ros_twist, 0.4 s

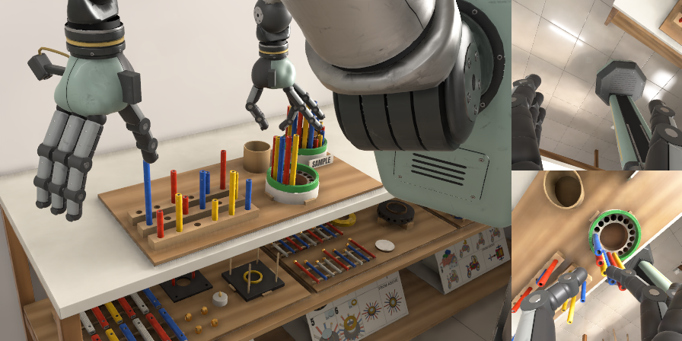R 467 -277 180, -6 -3 -100, -91 -42 7, 22, tips 0 -21 145, 23 101 130, 0 19 146, -23 96 135. L 388 290 324, 0 0 -100, 0 -100 0, 126, tips 0 76 145, 23 -74 147, 0 -74 147, -23 -74 147. Base. Camera -40 701 633, 43 -78 -46, -86 -51 5

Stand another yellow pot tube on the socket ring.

right_twist: {linear: {x: 0.001, y: 0.187, z: 0.037}, angular: {x: 0.00, y: 0.00, z: -0.34}}
right_gripper: {position: 0.022}
right_thumb: {thumb_x: 0.000, thumb_y: 0.000, thumb_z: 0.000}
right_index: {index_x: 0.000, index_y: 0.000, index_z: 0.000}
right_middle: {middle_x: 0.000, middle_y: 0.000, middle_z: 0.000}
right_ring: {ring_x: 0.000, ring_y: 0.003, ring_z: -0.001}
left_twist: {linear: {x: 0.000, y: 0.000, z: 0.000}, angular: {x: 0.00, y: 0.00, z: 0.00}}
left_gripper: {position: 0.126}
left_thumb: {thumb_x: 0.000, thumb_y: 0.000, thumb_z: 0.000}
left_index: {index_x: 0.000, index_y: 0.000, index_z: 0.000}
left_middle: {middle_x: 0.000, middle_y: 0.000, middle_z: 0.000}
left_ring: {ring_x: 0.000, ring_y: 0.000, ring_z: 0.000}
cmd_vel: {linear: {x: 0.000, y: 0.000}, angular: {z: 0.000}}
